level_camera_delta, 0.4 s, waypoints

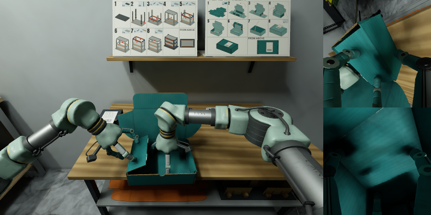R 23 504 394, 0 100 0, -86 0 -52, 142, tips 0 -80 147, 70 40 147, -69 40 147. L -121 425 370, 57 82 5, -82 58 -1, 79, tips 0 48 147, 41 -23 146, -41 -24 146. Base. Head 0 31. Camera 519, 0 52 86, 100 0 0

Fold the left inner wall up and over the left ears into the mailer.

R500507499500500500488t500504501i493496502m503499500 L529533501499499519501t500500500i500498500m499499500 B500500500 E501501
